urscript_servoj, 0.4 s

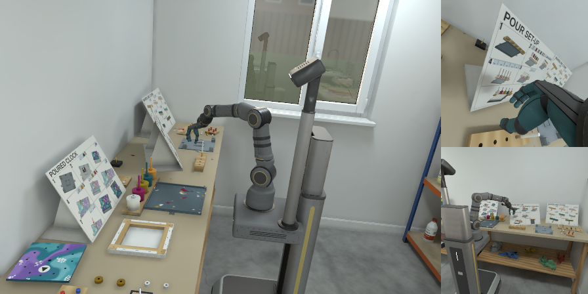R joints 19 6 -23 99 7 39 -7, 432 -292 990, 0 1 -100, 79 -61 0, 33, tips 13 16 104, 18 62 105, 4 62 106. Torso joints 446. Base. Camera 225 1513 1625, 3 -94 -34, -99 -6 9
servoj([0.3354, 0.1051, -0.3951, 1.7304, 0.1287, 0.6764, -0.1262])
rq_move(151)
set_thumb([0.013, 0.016, 0.104])
set_index([0.018, 0.062, 0.105])
set_middle([0.004, 0.062, 0.106])
set_torso([0.446])
set_base([0.000, 0.000, 0.0000])

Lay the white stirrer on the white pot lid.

servoj([0.5233, 0.2843, -0.4707, 1.5300, 0.2684, 0.7271, -0.2273])
rq_move(149)
set_thumb([0.013, 0.017, 0.104])
set_index([0.018, 0.063, 0.105])
set_middle([0.004, 0.062, 0.105])
